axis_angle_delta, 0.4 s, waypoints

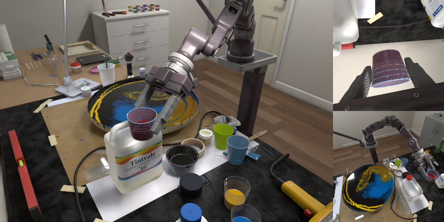R 780 299 282, 75 22 -63, -29 96 0, 67. Camera 1011 755 621, -47 -72 -51, -84 54 0

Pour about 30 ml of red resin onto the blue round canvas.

position: -1.4 -9.9 3.0; rotation: 0.08 -0.08 0.99 0.7; gripper: 6.4
